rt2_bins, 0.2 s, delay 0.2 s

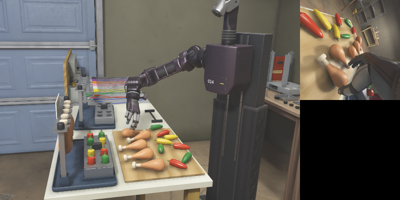R 468 -211 72, 33 -13 -94, 36 93 0, 61, tips 13 4 104, 20 76 105, 5 79 105, -8 34 56, -18 33 50. Base. Camera 1250 766 535, -65 -71 -27, -74 67 2

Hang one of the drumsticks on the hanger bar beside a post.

0 128 128 127 128 128 128 103 128 133 128 128 128 128 128 127 128 128 128 127 128 128 127 128 128 128
